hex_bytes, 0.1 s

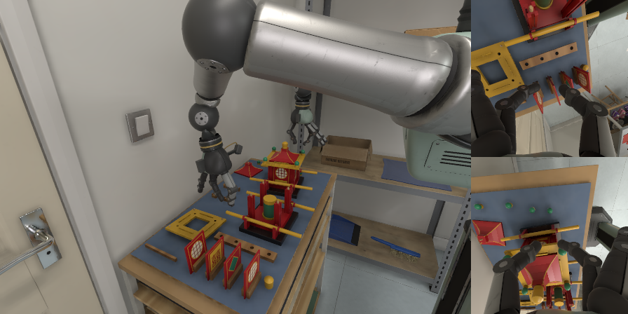R 269 364 1019, -1 100 0, 86 1 -51, 26, tips 0 -23 145, 23 102 129, 0 21 147, -23 103 129. L -45 366 580, 17 98 -9, 60 -17 -78, 30, tips 0 25 145, 23 -103 129, 0 -23 146, -23 -102 129. Base. Camera 556, -2 39 92, 100 5 0

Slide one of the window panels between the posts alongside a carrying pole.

800800800800800800CBB8008008008008008008008008008008008006F57B88488607D66BBC2D800800800800800800800800800800800800800800800
